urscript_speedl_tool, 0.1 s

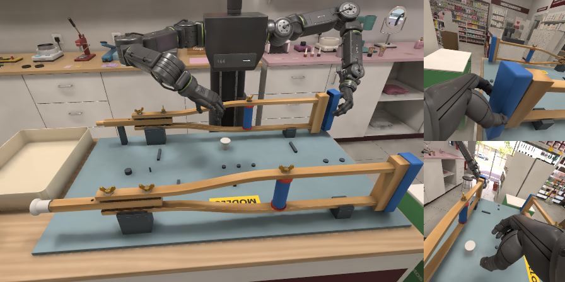R -11 349 699, 7 93 37, 98 0 -19, 50, tips 13 8 104, 18 71 105, 3 71 105, -10 71 102, -22 69 93. L 479 431 864, -75 63 -17, -27 -5 96, 39, tips 12 -10 105, 17 -62 105, 7 -62 106, -9 -36 47, -19 -35 43. Base. Camera 551, -1 55 83, 100 1 0

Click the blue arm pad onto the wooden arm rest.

speedl(in_tool([0.000, 0.000, 0.000, 0.00, 0.00, 0.00]), a=5) # right
rq_move(96) # right
set_thumb([0.000, 0.000, 0.000]) # right
set_index([0.000, 0.000, 0.000]) # right
set_middle([0.000, 0.000, 0.000]) # right
set_ring([0.000, 0.000, 0.000]) # right
set_little([0.000, 0.000, 0.000]) # right
speedl(in_tool([0.000, 0.000, 0.000, 0.09, -0.09, 0.03]), a=5) # left
rq_move(178) # left
set_thumb([-0.010, 0.039, 0.046]) # left
set_index([0.003, -0.037, 0.022]) # left
set_middle([0.007, -0.018, 0.023]) # left
set_ring([0.000, 0.000, 0.000]) # left
set_little([0.000, 0.000, 0.000]) # left
set_base([0.000, 0.000, 0.00])
